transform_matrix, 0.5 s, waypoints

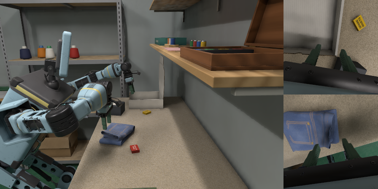R 474 -127 114, 1 10 -100, -19 -98 -10, 60. L 598 450 137, 24 -7 -97, -11 -99 5, 52. Base. Camera 650 -1147 561, 1 96 -27, 100 -2 -1
right matrix: 0.982 -0.186 0.008 0.474 -0.186 -0.978 0.097 -0.127 -0.010 -0.097 -0.995 0.114; gripper: 0.060
left matrix: 0.965 -0.111 0.239 0.598 -0.095 -0.993 -0.075 0.450 0.245 0.050 -0.968 0.137; gripper: 0.052
base: 0.000 0.000 0.000

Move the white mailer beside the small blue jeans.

right matrix: 0.982 -0.186 0.008 0.474 -0.186 -0.978 0.096 -0.127 -0.010 -0.096 -0.995 0.114
left matrix: 0.927 -0.058 0.371 0.622 -0.047 -0.998 -0.037 0.573 0.373 0.017 -0.928 0.131; gripper: 0.047
